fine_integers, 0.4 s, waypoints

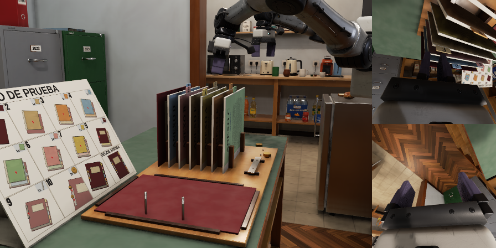R 508 102 330, 0 0 -100, 0 100 0, 94. L 380 515 277, 4 24 -97, -68 72 15, 18. Base. Camera -501 1403 340, 75 -63 -20, -65 -76 0
50771,10169,33031,-2,-31414,4,9400,38048,51525,27718,-10843,27997,3228,1827,0,0,0

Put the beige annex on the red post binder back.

50765,10163,33030,-2,-31412,-1,9400,38181,51342,26852,-16156,24297,4776,1826,0,-8,-2
